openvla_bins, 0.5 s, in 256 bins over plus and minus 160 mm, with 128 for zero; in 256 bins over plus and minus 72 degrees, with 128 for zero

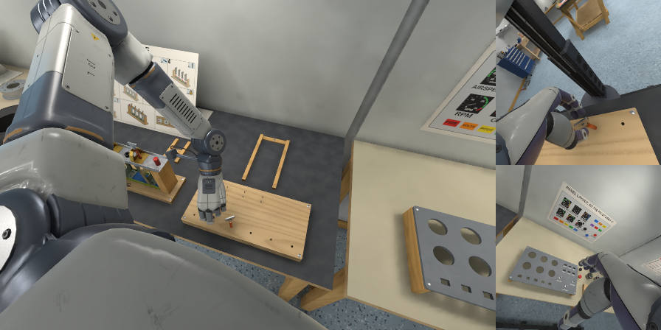R 580 132 82, 0 62 79, 56 -65 51, 96, tips 15 -12 123, 21 106 124, 4 106 125, -13 107 122, -28 104 102. L -115 141 659, 0 62 79, -3 -79 62, 23, tips 15 -28 124, 24 -66 125, 6 -66 125, -10 -40 66, -21 -39 60. Base. Camera 703, 0 -62 -79

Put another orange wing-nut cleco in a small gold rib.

128 128 128 128 128 128 255 128 128 128 128 128 128 128 128 128 128 128 128 128 128 128 128 129 128 128 128 128 28 128 123 128 129 134 128 128 134 128 128 128 128 128 128 128 128 128 128
